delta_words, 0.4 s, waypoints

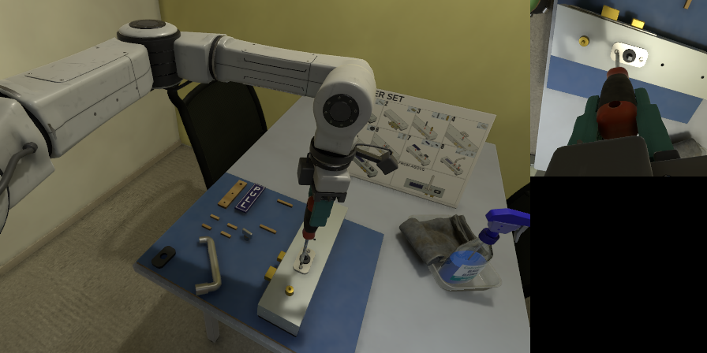R 119 396 370, 0 100 0, -2 0 100, 32. Base. Camera 1415, 4 65 76, 100 -6 0

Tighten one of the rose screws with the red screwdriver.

R left 2 up 1 away 3 ccw 55 close 9 B500500500
